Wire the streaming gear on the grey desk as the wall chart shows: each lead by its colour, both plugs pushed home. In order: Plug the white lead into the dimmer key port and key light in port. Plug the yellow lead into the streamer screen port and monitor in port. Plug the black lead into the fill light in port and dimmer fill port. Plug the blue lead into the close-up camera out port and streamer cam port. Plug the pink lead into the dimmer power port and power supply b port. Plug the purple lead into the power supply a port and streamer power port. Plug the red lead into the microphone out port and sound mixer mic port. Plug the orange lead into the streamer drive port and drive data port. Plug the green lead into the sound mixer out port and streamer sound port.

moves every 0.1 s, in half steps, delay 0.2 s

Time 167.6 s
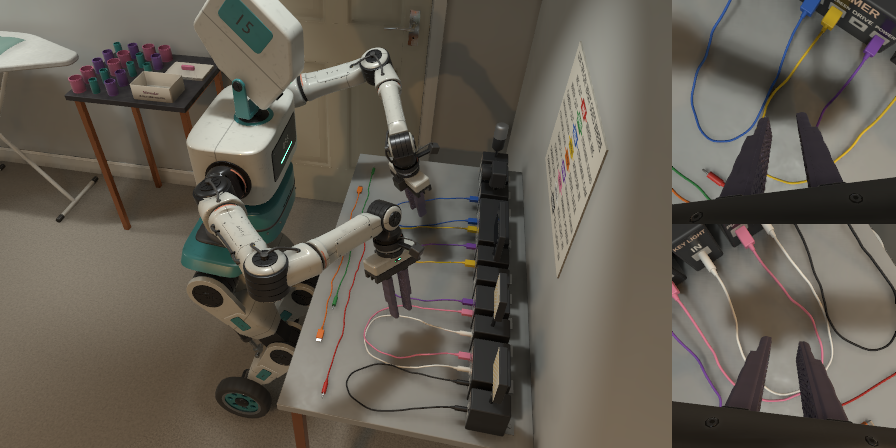C542 R531762456517596476416501446026e462694428 L553762551525596515552499415026e525679613

R429506445500536502500e438502476 L447506527500464500500
R429506447500536502500 L449506527502464502500
R429506447500536502500 L449506527502464502500e498490504
R429506445500536502497 L447504527500464502497e495488506
R429506445500536500500 L447504527500464500500
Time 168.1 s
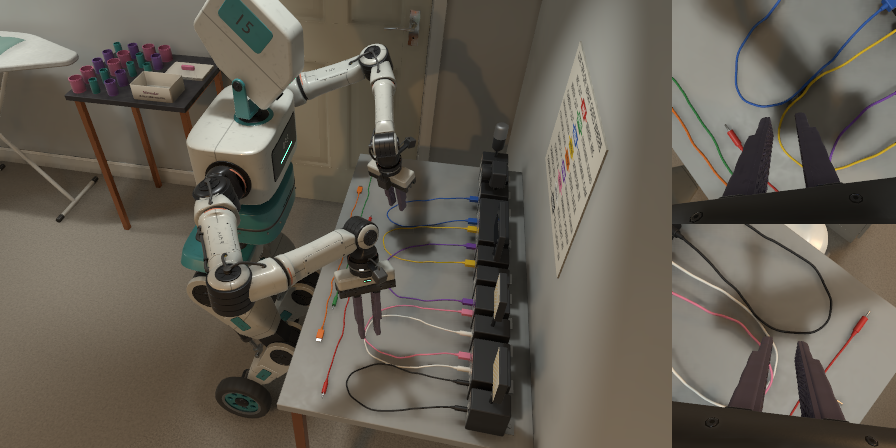C542 R511764441507596472402501479026e445696421 L539763559519596523578500437026e525677615

R429506447500536500500 L447506527500464500500
R431508447500536502500 L447508527500464502500
R438522454500532502500 L454522524500468502500
R453544463500524502500 L464544519502474500500
R470556477500514502500 L477556512502484500500
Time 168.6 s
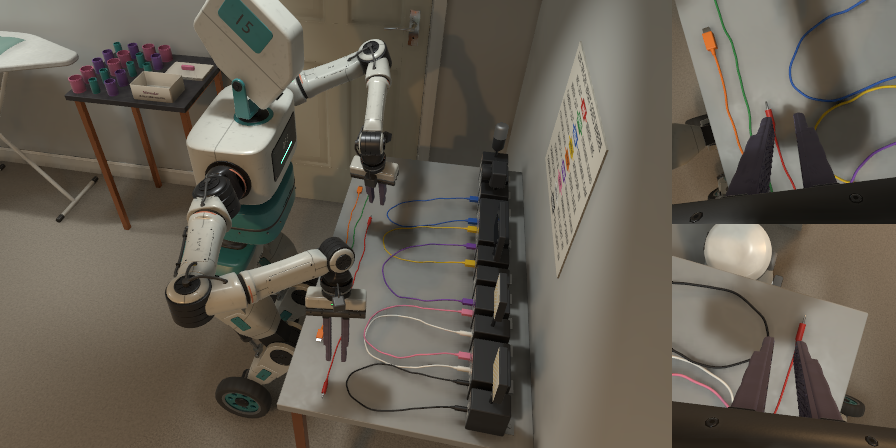C542 R492766427497596472401501513023e426700418 L524765566510596527594500467023e524675618

R487554489500506500500 L489554505500492502500
R498536498 L496538502
R500516500 L500518500
hold
hold
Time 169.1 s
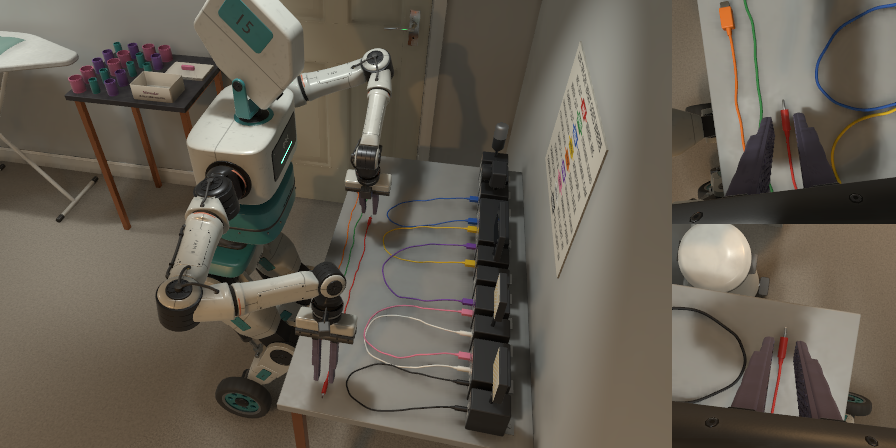C542 R486778422494596472402500522023e419702418 L520778569506596529598501478023e526682617

hold
R500516504498502500500
R499532506
R500538504
R500536502500500502500
R500530502
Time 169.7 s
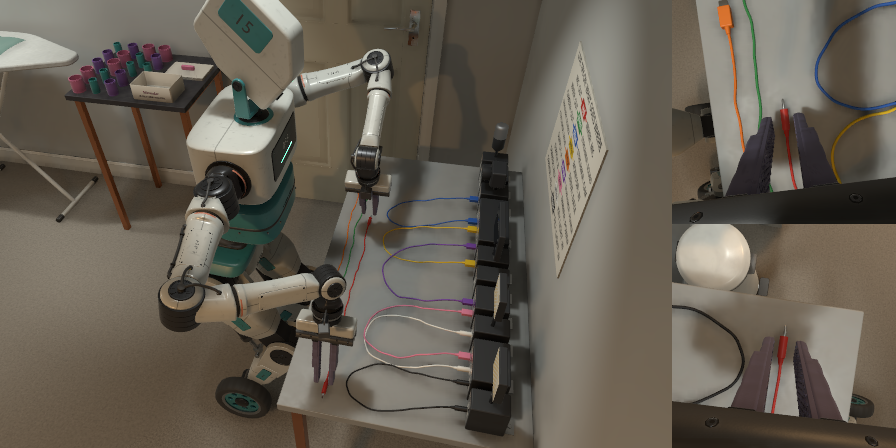C542 R486782423494596471403500523023e421703418 L520778569506596528597500478023e526682617

R500524500
R500516500
hold
L500500500
R500502500500500500477
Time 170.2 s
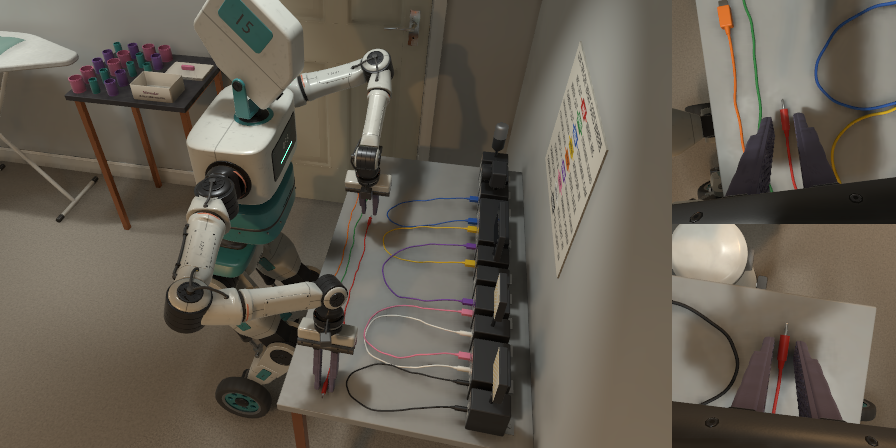C542 R486789423493595471403499523023e423704418 L520778569506596528597500477023e526682617

hold
hold
hold
hold
hold
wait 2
